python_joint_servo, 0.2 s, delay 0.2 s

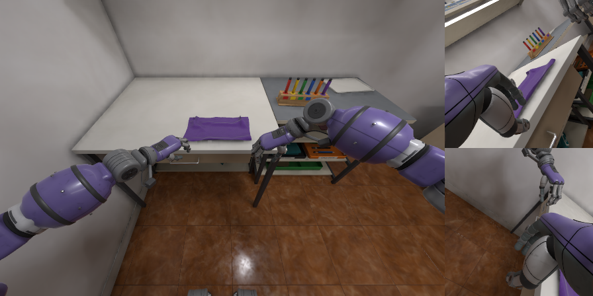R joints 81 50 -64 91 101 -68 -60, 484 -161 893, 0 0 -100, 0 100 0, 40, tips 15 19 124, 21 75 125, 4 74 125, -12 75 122. L joints 46 55 -44 108 43 -20 5, 531 156 872, 43 -21 -87, -66 59 -47, 23, tips 14 -28 124, 24 -66 125, 6 -66 125, -10 -40 66. Torso joints 447. Base. Head 0 49. Camera 158 0 1329, 66 0 -75, 0 -100 0
right.servo_j([1.414, 0.873, -1.125, 1.591, 1.757, -1.194, -1.040])
right.gripper.move(0.040)
right.move_thumb(0.015, 0.019, 0.124)
right.move_index(0.021, 0.075, 0.125)
right.move_middle(0.004, 0.074, 0.125)
right.move_ring(-0.012, 0.075, 0.122)
left.servo_j([0.801, 0.953, -0.769, 1.884, 0.745, -0.353, 0.079])
left.gripper.move(0.023)
left.move_thumb(0.014, -0.028, 0.124)
left.move_index(0.024, -0.066, 0.125)
left.move_middle(0.006, -0.066, 0.125)
left.move_ring(-0.010, -0.040, 0.066)
torso.move(0.447)
base.move(0.000, 0.000, 0.000)
head.move(0.001, 0.850)

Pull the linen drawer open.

right.move_middle(0.004, 0.075, 0.125)
right.move_ring(-0.013, 0.074, 0.122)
left.servo_j([0.632, 0.818, -0.636, 1.771, 0.615, -0.098, 0.057])
left.move_thumb(0.014, -0.027, 0.124)
left.move_middle(0.006, -0.065, 0.125)
